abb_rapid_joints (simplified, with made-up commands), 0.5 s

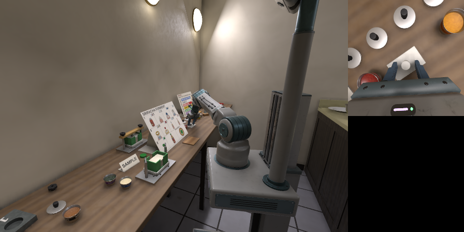R joints 63 73 -34 47 51 54 -47, 289 -734 25, 22 -25 -94, -76 -65 0, 48. Torso joints 564. Base. Camera 226 736 516, 15 -95 -27, -99 -15 -1
MoveAbsJ [62.8,72.9,-34.1,46.6,50.8,53.8,-47.3], v10, fine, tool0;
g_MoveTo 47.5;
Set_torso [564.0];
Set_base [0.0,0.0,0.0];

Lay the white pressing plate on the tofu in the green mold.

MoveAbsJ [63.0,72.9,-34.0,46.4,50.8,54.0,-47.8], v10, fine, tool0;
g_MoveTo 10.5;
